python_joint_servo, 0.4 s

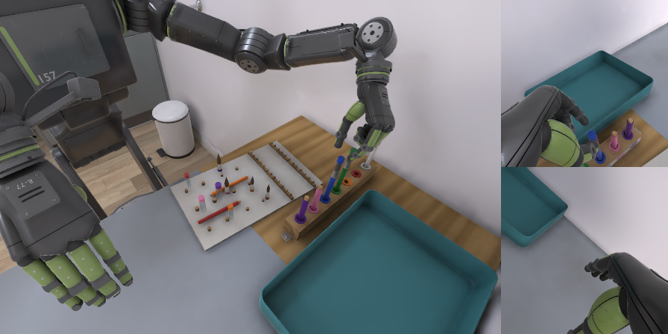R joints 73 34 -57 109 -132 99 -122, 524 -130 245, 0 0 -100, 100 0 0, 96, tips 15 -12 123, 21 106 124, 4 106 125, -13 107 122, -28 104 102. L joints 69 33 -21 45 70 -86 -17, 638 327 217, -15 -39 -91, -94 35 1, 14, tips 15 -27 124, 15 -68 126, 7 -43 72, -10 -40 64, -21 -39 58. Torso joints 426. Base. Camera 769 -98 570, -48 49 -73, 70 71 2
right.servo_j([1.268, 0.600, -0.989, 1.902, -2.297, 1.730, -2.133])
right.gripper.move(0.096)
right.move_thumb(0.015, -0.012, 0.123)
right.move_index(0.021, 0.106, 0.124)
right.move_middle(0.004, 0.106, 0.125)
right.move_ring(-0.013, 0.107, 0.122)
right.move_little(-0.028, 0.104, 0.102)
left.servo_j([1.199, 0.580, -0.362, 0.787, 1.223, -1.508, -0.297])
left.gripper.move(0.014)
left.move_thumb(0.015, -0.027, 0.124)
left.move_index(0.015, -0.068, 0.126)
left.move_middle(0.007, -0.043, 0.072)
left.move_ring(-0.010, -0.040, 0.064)
left.move_little(-0.021, -0.039, 0.058)
torso.move(0.426)
base.move(0.000, 0.000, 0.000)

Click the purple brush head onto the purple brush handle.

left.servo_j([1.010, 0.660, -0.287, 1.122, 1.361, -1.665, -0.286])
left.move_thumb(0.016, -0.027, 0.124)
left.move_index(0.015, -0.067, 0.126)
left.move_middle(0.006, -0.043, 0.074)
left.move_ring(-0.010, -0.040, 0.066)
left.move_little(-0.021, -0.039, 0.059)
